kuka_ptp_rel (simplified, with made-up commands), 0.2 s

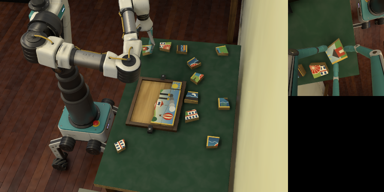R joints 83 6 -86 115 81 -97 -27, 409 155 59, 0 0 -100, -71 70 0, 51, tips 0 -33 199, 25 16 199, -29 16 200. Torso joints 298. Base. Camera 777 -1129 1354, -20 59 -78, 98 19 -10

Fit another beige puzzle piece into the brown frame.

PTP_REL {A1 -0.07, A2 5.35, A3 1.10, A4 1.44, A5 0.25, A6 0.17, A7 -1.03}
GRIP(36.0)
